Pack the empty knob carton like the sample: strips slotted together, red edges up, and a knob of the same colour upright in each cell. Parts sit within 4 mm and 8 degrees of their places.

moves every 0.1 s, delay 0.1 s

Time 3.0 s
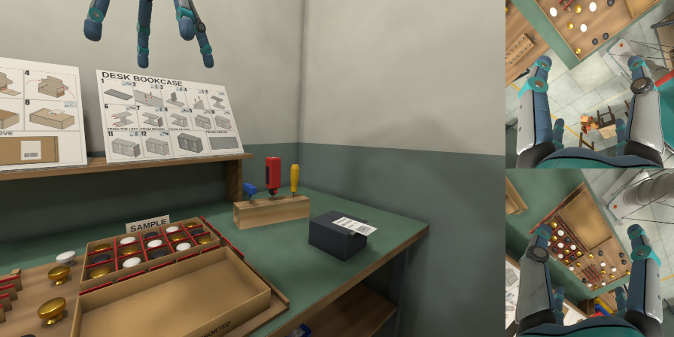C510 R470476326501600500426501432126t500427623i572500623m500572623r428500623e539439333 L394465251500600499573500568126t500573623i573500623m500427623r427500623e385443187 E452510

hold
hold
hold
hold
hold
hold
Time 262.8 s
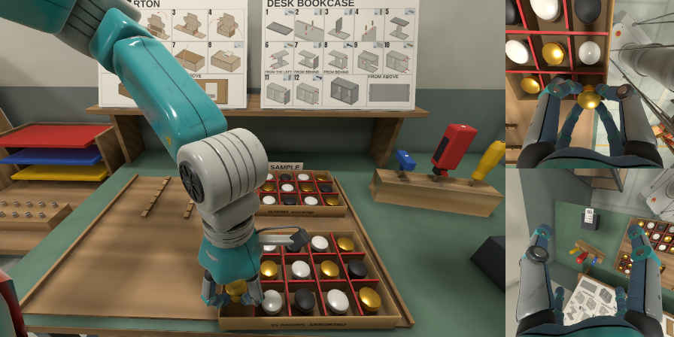C532 R573460304543590498429535561126t500427623i572500623m500572623r428500623e572422237 L492582293500600500571500429029t500520623i523500623m500478623r480500623e446493336 E537532

L499516499i490497496m499508497r508497497
L500514499i490497496m499508497r509497496
L500509499i490497496m499508497r509497496
L500504499t500495498i493498498m499506498r507498498
L499500499t500498499i498499499m500502499r502499499
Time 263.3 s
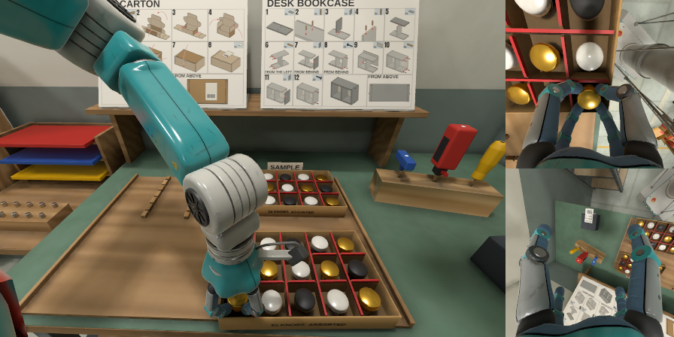C532 R573460304543590498429535561126t500427623i572500623m500572623r428500623e572422237 L492589293500600500571500429029t500521623i523500623m500478623r480500623e446498335 E537532

L498498499t500501500i501500500m500499500r499500500
Lt500502500i502500500m500497500r498500500
Li502500500r498500500
hold
Lm500497501r498500500
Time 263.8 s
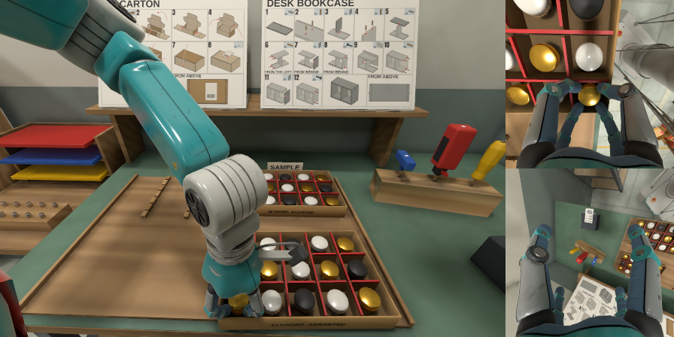C532 R573460304543590498429535561126t500427623i572500623m500572623r428500623e572422237 L492589293500600500571500429032t500523624i525500623m500478622r479500623e446498335 E537532

Li498500500
L499498500m500496501
L499492500r497500501
L500486500t500499500i497500500r499500501
L506485502t500500499i498500500m500500501
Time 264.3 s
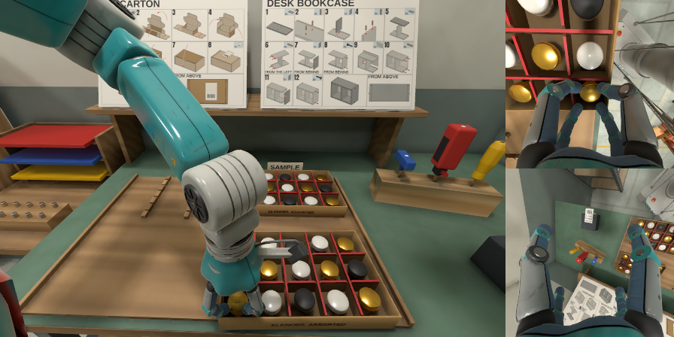C532 R573460304543590498429535561126t500427623i572500623m500572623r428500623e572422237 L492587293500600500571500429035t500523624i524500623m500475623r477500623e446497335 E537532

L513488506t500497499i497500500m500503500r503500499
L523491511t500498500m500505500r503500499
L532492516t500499500i498500499m500502499r504500499
L537493518t500496498i493500497m500507497r509500497
L540493520t500496500i496500500m500505500r504500500
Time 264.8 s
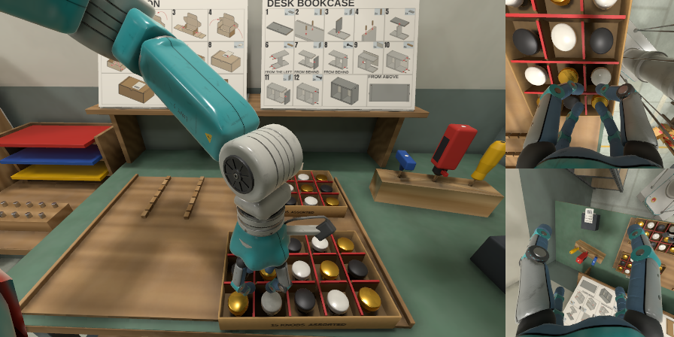C532 R573460304543590498429535561126t500427623i572500623m500572623r428500623e572422237 L504582299500600500571500429029t500521623i520500623m500478623r480500623e451493336 E537532

L536495517m500503501
L529496514m500502501
L519499509t500499499i498500499m500502499r503500499e515498496
L511501505t500495498i492500497m500508497r509500497
L504502501t500500501i500500501m500501500r500500501
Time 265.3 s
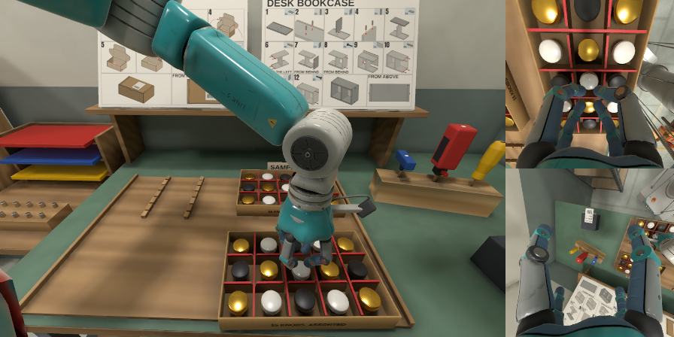C532 R573460304543590498429535561126t500427623i572500623m500572623r428500623e572422237 L520581307500600500571500429020t500516622i516500622m500483622r484500622e462491333 E537532

L500502500t500501501i502500501m500499501
Lr495500502
hold
Lr499500500
hold
L499500499
L499506499
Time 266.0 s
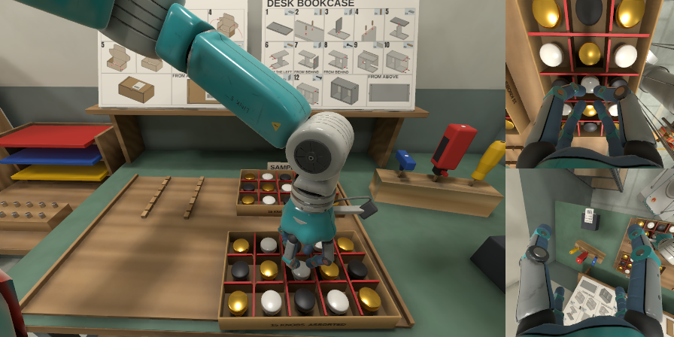C532 R573460304543590498429535561126t500427623i572500623m500572623r428500623e572422237 L520582307500600500571500429020t500517623i517500623m500483623r483500623e463492333 E537532

L500512499
L500513499
L500510499
L499506499
L499503500
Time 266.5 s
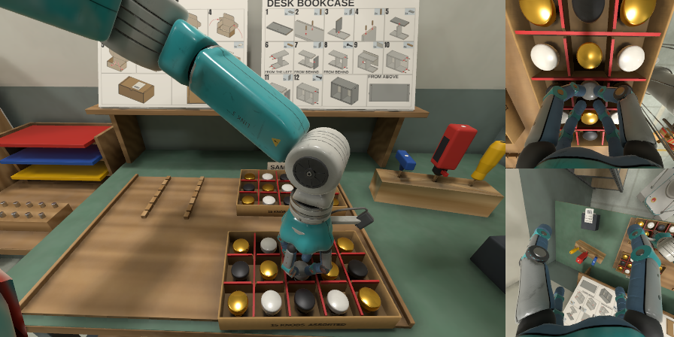C532 R573460304543590498429535561126t500427623i572500623m500572623r428500623e572422237 L520588307500600500571500429020t500517623i517500623m500483623r483500623e464496331 E537532

hold
L497500499
L496500499i500500501
L496500499
L496498499
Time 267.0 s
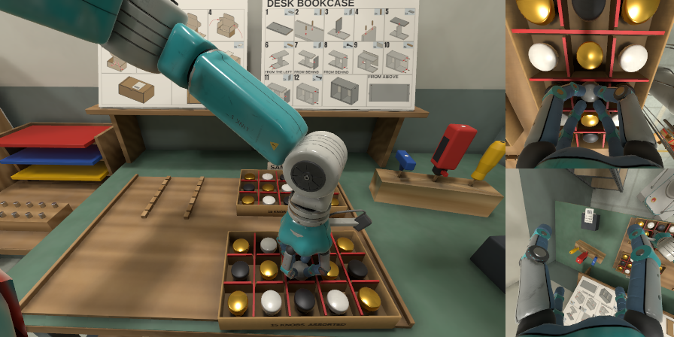C532 R573460304543590498429535561126t500427623i572500623m500572623r428500623e572422237 L520589307501600500571499429020t500517623i517500623m500483623r483500623e463496331 E537532

L497497499i499500500
hold
hold
hold
hold
L500492500
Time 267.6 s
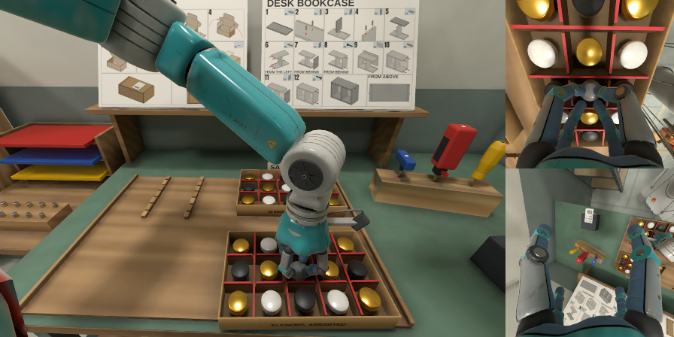C532 R573460304543590498429535561126t500427623i572500623m500572623r428500623e572422237 L519588307500600500571500429020t500517623i517500623m500483623r483500623e463496332 E537532

L501487501
L506486506
L511489511
L518490518
L523491523
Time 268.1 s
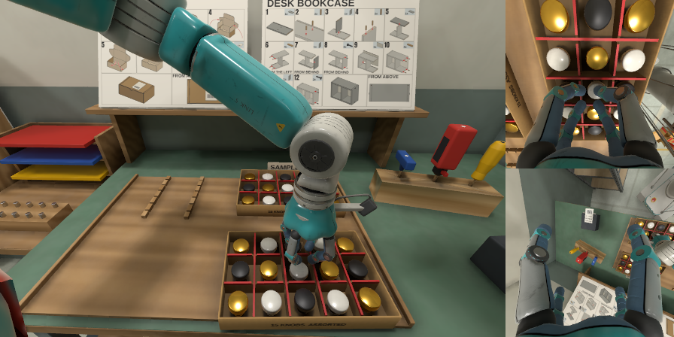C532 R573460304543590498429535561126t500427623i572500623m500572623r428500623e572422237 L523583311500600500571500429020t500517623i517500623m500483623r483500623e464493332 E537532

L522493524
L519496520
L513499513
L507501506
L502501503
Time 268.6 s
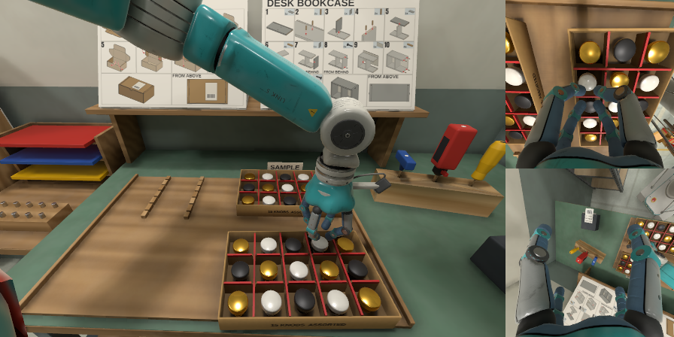C532 R573460304543590498429535561126t500427623i572500623m500572623r428500623e572422237 L533581321500600500571500429020t500517623i517500623m500483623r483500623e470492330 E537532

L500501500
hold
hold
hold
L500506500
L500513500
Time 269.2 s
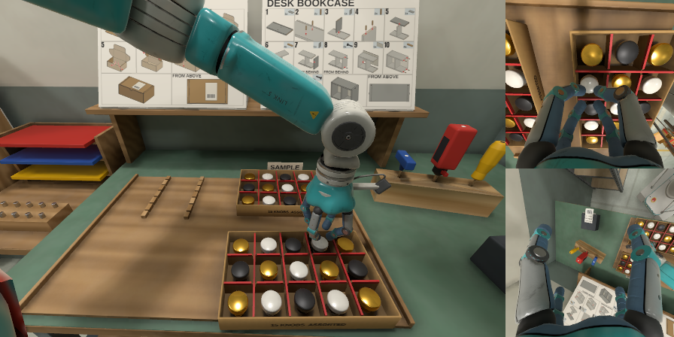C532 R573460304543590498429535561126t500427623i572500623m500572623r428500623e572422237 L533582322500600500571500429020t500517623i517500623m500483623r483500623e470493330 E537532

L500514499
L500511500
L500506499
L499503499
L499501498
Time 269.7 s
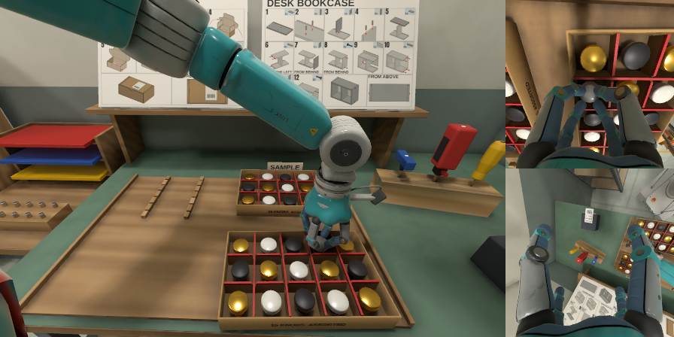C532 R573460304543590498429535561126t500427623i572500623m500572623r428500623e572422237 L533589322501600500571500429020t500517623i517500623m500483623r483500623e472497327 E537532

L498501497
L498501496
L498500496
L498499497500500501500
L499497498
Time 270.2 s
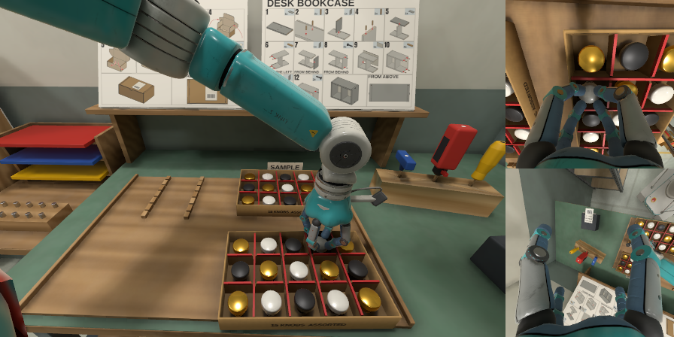C532 R573460304543590498429535561126t500427623i572500623m500572623r428500623e572422237 L533589321501600500571500429020t500517623i518500623m500483623r483500623e472497327 E537532

hold
hold
hold
hold
L499492499
L500487498
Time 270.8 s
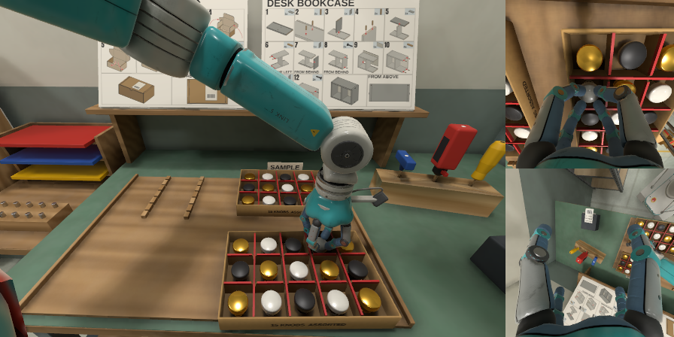C532 R573460304543590498429535561126t500427623i572500623m500572623r428500623e572422237 L533588321500600500571500429020t500517623i517500623m500483623r483500623e472497327 E537532

L503487493
L507489485
L511491475
L515493468
L518494463
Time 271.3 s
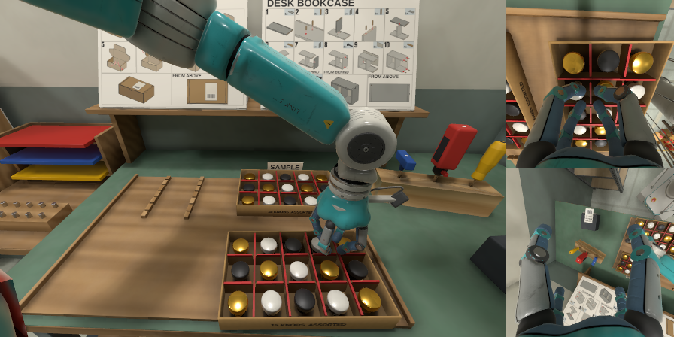C532 R573460304543590498429535561126t500427623i572500623m500572623r428500623e572422237 L537583313500600500571500429020t500517623i517500623m500483623r483500623e474494327 E537532

L518494462
L515495467
L512496473
L507499483
L504501491
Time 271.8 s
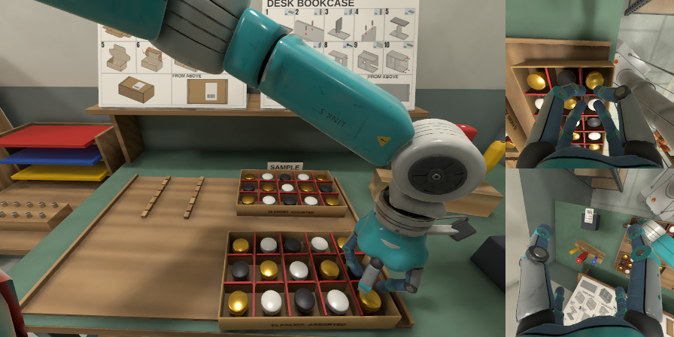C532 R573460304543590498429535561126t500427623i572500623m500572623r428500623e572422237 L545581296500600500571500429020t500517623i517500623m500483623r483500623e485495320 E537532

L501502496
L500502498
hold
hold
hold
L500506500
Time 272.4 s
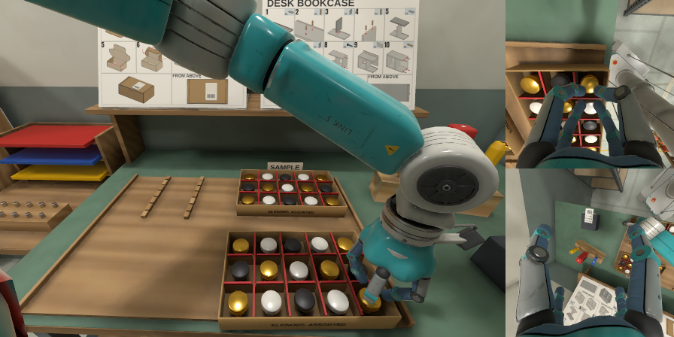C532 R573460304543590498429535561126t500427623i572500623m500572623r428500623e572422237 L546582295500600500571500429020t500517623i517500623m500483623r483500623e486496318 E537532

L501512500
L500513499
L500511500
L500507499
L500503499
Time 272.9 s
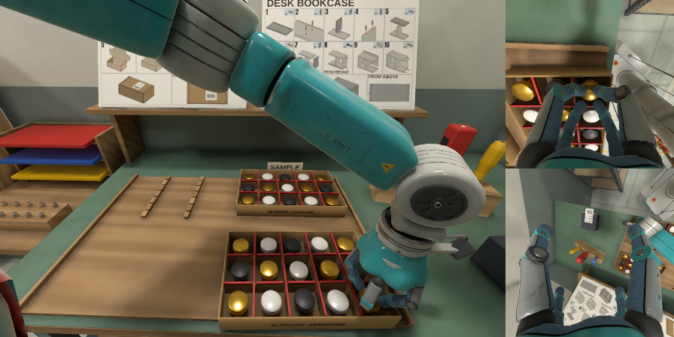C532 R573460304543590498429535561126t500427623i572500623m500572623r428500623e572422237 L547588295500600500571500429020t500517623i517500623m500483623r483500623e487500316 E537532

L500501498
L501500497
L501500497499499500500
L502500497
L501499497500500500500m500501500
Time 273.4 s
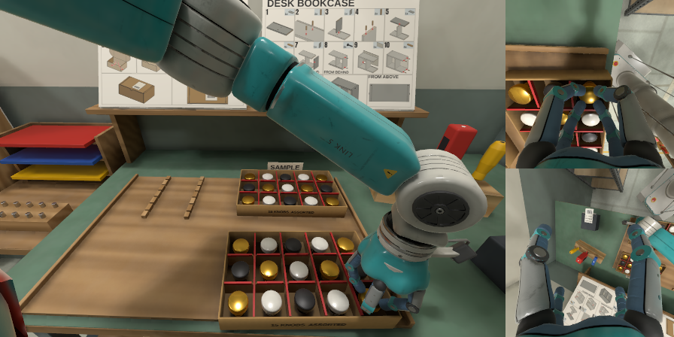C532 R573460304543590498429535561126t500427623i572500623m500572623r428500623e572422237 L547589294500600500571500430021t500517623i517500623m500482623r483500623e487501315 E537532

L500497498
Lm500502500
hold
hold
L499490499m500499500
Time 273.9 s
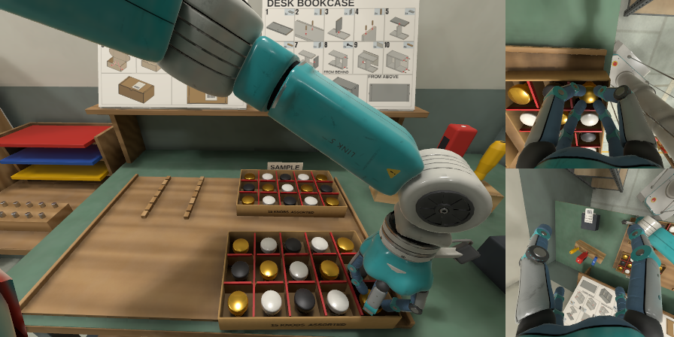C532 R573460304543590498429535561126t500427623i572500623m500572623r428500623e572422237 L548588294500600500571500429020t500517623i517500623m500484623r483500623e488501315 E537532

L499482499t500502500i502500500m500498500r498500500
L498481500
L496484501t500503500i504500500m500496500r496500500
L488487504i503500500r497500500
L479489508t500504500i504500500m500496500r496500500
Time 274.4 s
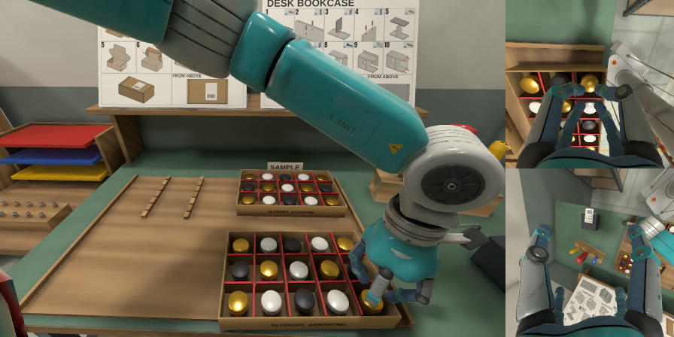C532 R573460304543590498429535561126t500427623i572500623m500572623r428500623e572422237 L546581294500600500571500430025t500519623i519500623m500481623r481500623e487496318 E537532

L469490512t500504500i504500500m500495500r495500500
L461491515t500504500i504500500
L456492517t500506500i506500500m500493500r494500500
L453492518t500504500i504500500m500496500r496500500
L452492518t500508500i508500500m500492500r492500500e459484520
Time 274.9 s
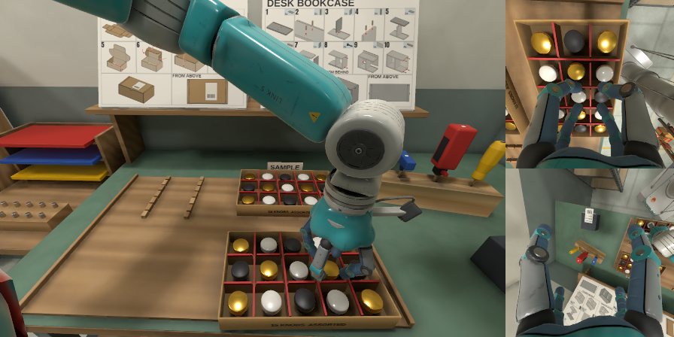C532 R573460304543590498429535561126t500427623i572500623m500572623r428500623e572422237 L527576302500600500571500430038t500526623i525500623m500475623r475500623e472490330 E537532

L453492518t500503500i504500500m500496500r496500500
L453492518t500508500i509500500m500491500r491500500
L453492518t500503500i504500500m500496500r496500500
L452492518t500509500i509500500m500491500r491500500
L452492518t500503500i504500500m500497500r497500500
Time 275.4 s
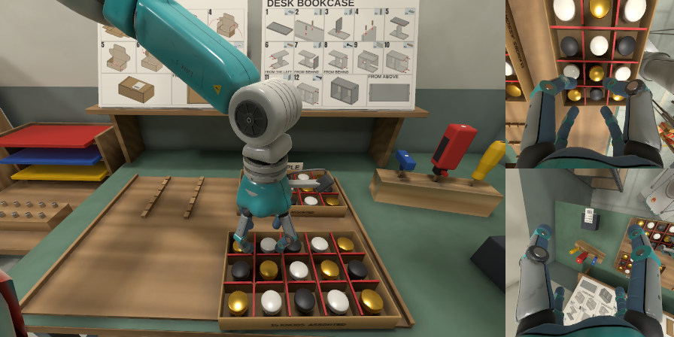C532 R573460304543590498429535561126t500427623i572500623m500572623r428500623e572422237 L503573311500600500571500430054t500534623i533500623m500466623r467500623e448482338 E537532

L453492518t500509500i510500500m500490500r490500500
L453492519501500500500t500503500i504500500m500496500r496500500e454480497
L453492519t500510500i510500500m500490500r490500500e456478494
L455492517t500503500i503500500m500497500r497500500
L461493514t500509500i509500500m500491500r491500500
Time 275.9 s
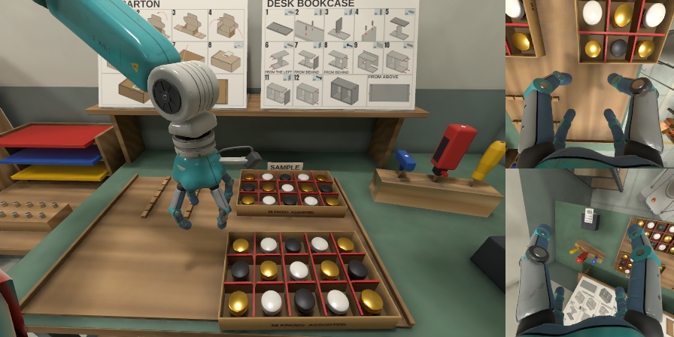C532 R573460304543590498429535561126t500427623i572500623m500572623r428500623e572422237 L475569322501600500571500430074t500544623i543500623m500457623r457500623e422472338 E537532

L467494512t500503500i504500500m500496500r496500500
L477495509t500506500i507500500m500493500r493500500
L486496506m500496500
L493498502
hold
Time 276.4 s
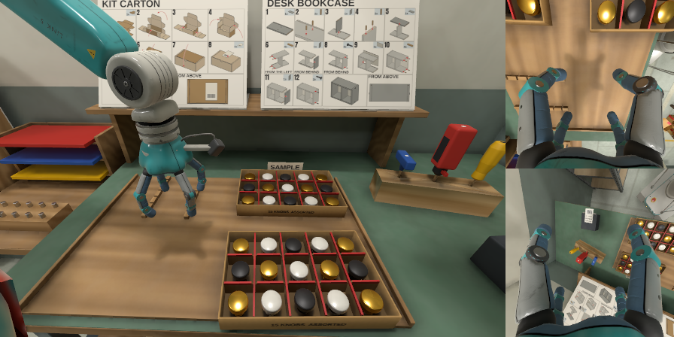C532 R573460304543590498429535561126t500427623i572500623m500572623r428500623e572422237 L462566328500600500571500430088t500551623i551500624m500449623r449500624e407466333 E537532

hold
hold
hold
hold
hold
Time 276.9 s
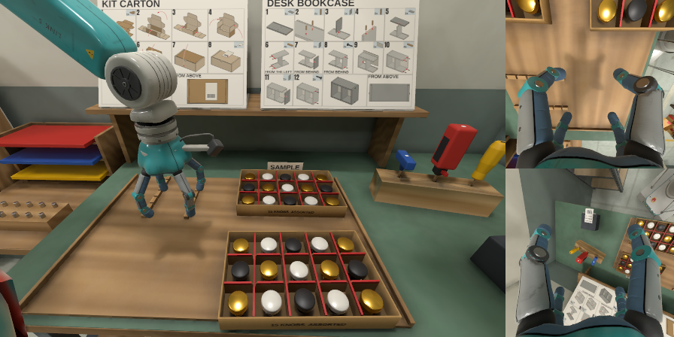C532 R573460304543590498429535561126t500427623i572500623m500572623r428500623e572422237 L461566327500600500571500430089t500551623i552500624m500449623r448500623e406466333 E537532

hold
hold
hold
hold
hold
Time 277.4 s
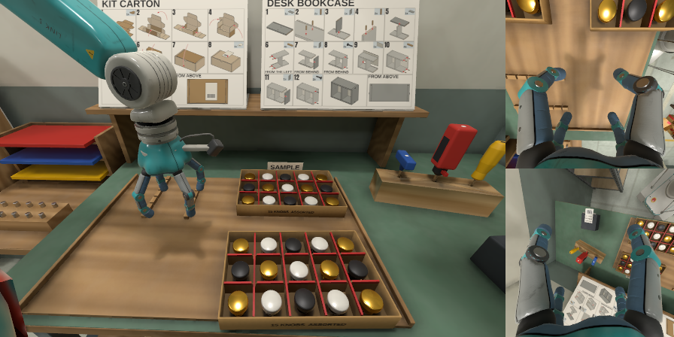C532 R573460304543590498429535561126t500427623i572500623m500572623r428500623e572422237 L462566327500600500571500430089t500551623i552500624m500449623r448500623e406466333 E537532

done
